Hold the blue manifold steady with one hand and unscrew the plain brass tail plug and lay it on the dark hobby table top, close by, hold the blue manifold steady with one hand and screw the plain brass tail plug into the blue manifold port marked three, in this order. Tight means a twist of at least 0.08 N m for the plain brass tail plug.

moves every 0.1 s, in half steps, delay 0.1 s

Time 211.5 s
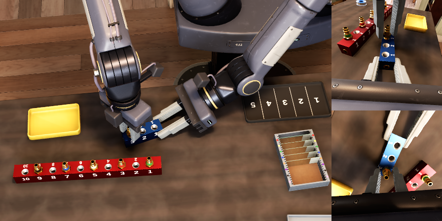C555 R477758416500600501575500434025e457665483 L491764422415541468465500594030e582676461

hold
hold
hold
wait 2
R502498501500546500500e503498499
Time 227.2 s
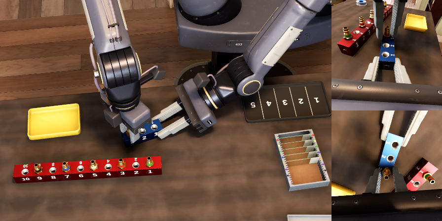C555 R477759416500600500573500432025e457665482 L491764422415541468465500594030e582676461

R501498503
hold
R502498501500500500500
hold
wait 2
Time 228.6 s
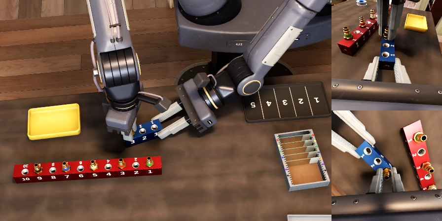C555 R477759416501600500464500407016e462660482 L491764422415541468465500594030e582676461

R502498501500620500500
R502498501500618500500
R502498501500618500500e516494494
R502498501500618500500
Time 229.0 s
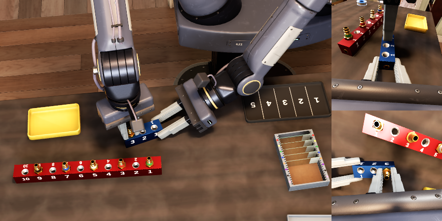C555 R477759416501600500410501456016e467657481 L491764422415541468464500593030e581676461

R502498501500616500500
R500498500502618501500
R500498500500620500500
R500498500499618502500
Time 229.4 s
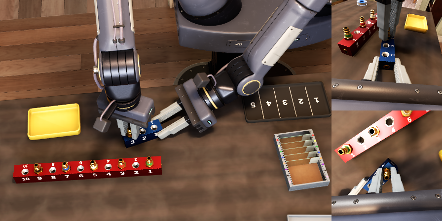C555 R477759416501600500411500546016e471655480 L491764422415541468464500593030e582676461

R501498503499620502500
R499498502499616502500e517496493
R499498502500620500500
R500498500500612500510
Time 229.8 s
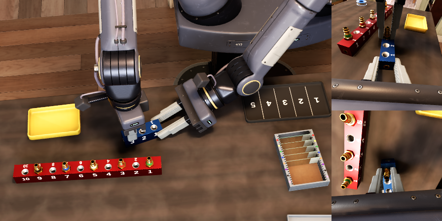C555 R477759416500600500475500597016e475653479 L491764422415541468465500594030e582676461

R500498500499570502509
R502498501499528502500
hold
R501498503500492500500
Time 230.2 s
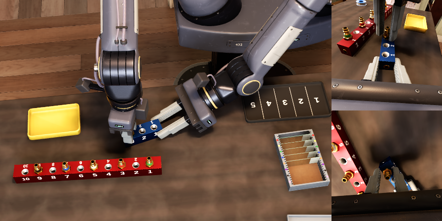C555 R477759415500600499517501598026e478652478 L491764422415541468465500594030e582676461

R501498503500454500500
R501498503500410500500
R501498503500386500500
R502498501500382500500
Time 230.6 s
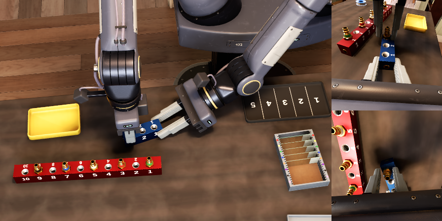C555 R477759416500600499475501597025e477653478 L491764422415541468465500594030e582676461

R504498502500384500500e474512503
R504498502500380500500
R501498503500382500500
R501498503500380500500
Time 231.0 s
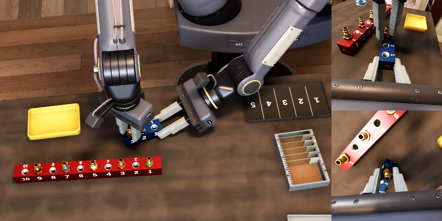C555 R477759415500600500412500547025e472655480 L491764422415541468465500594030e582676461

R501498503500384500500
R501498503500382500500
R502498501500382500500e474516503
R502498501500380500500
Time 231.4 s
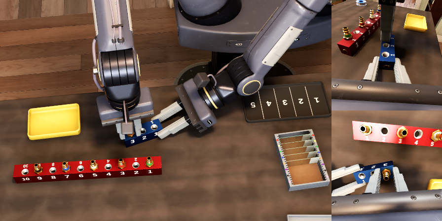C555 R477759416501600500406500466025e468657480 L491764422415541468465500594030e582676461

R501498503500384500500
R503498504500382500500
R504498502500382500500
R502498501500382500500
